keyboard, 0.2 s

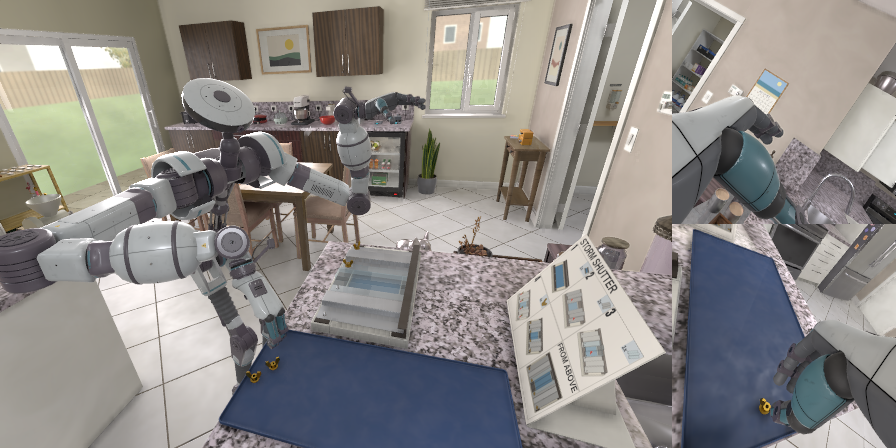R -196 617 641, -4 100 6, 59 7 -81, 21, tips 21 37 153, 34 79 155, 9 79 154. L 246 168 1245, 56 24 -79, -82 33 -47, 119, tips 21 14 152, 30 -130 154, 6 -130 154. Base. Camera 731, -2 44 90, 100 5 0

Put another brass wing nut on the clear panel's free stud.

R> a4 f25 s9 i1 e3 j1 x1
